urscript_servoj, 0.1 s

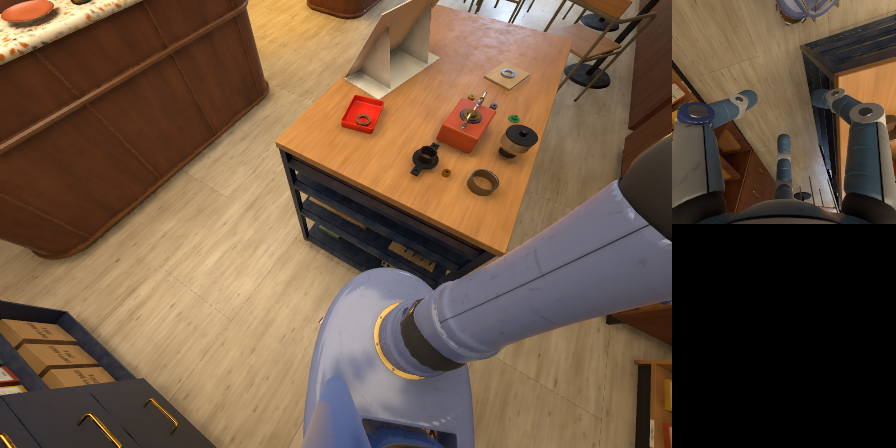R joints 33 9 -36 107 6 66 -90, 223 -354 160, 0 0 -100, 94 33 0, 66, tips 0 -41 146, 36 21 146, -36 21 146. Torso joints 462. Base. Head 8 62. Camera 4 160 627, 47 6 -88, 14 -99 0
servoj([0.5791, 0.1608, -0.6227, 1.8608, 0.1039, 1.1554, -1.5794])
rq_move(136)
set_thumb([0.000, -0.041, 0.146])
set_index([0.036, 0.021, 0.146])
set_middle([-0.036, 0.021, 0.146])
set_torso([0.462])
set_base([0.000, 0.000, 0.0000])
set_head([0.1380, 1.0808])

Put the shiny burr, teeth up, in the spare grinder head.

servoj([0.5798, 0.1629, -0.6226, 1.8590, 0.1053, 1.1561, -1.5803])
set_middle([-0.035, 0.020, 0.146])
set_base([-0.016, -0.021, 0.0345])
set_head([0.1353, 1.0799])
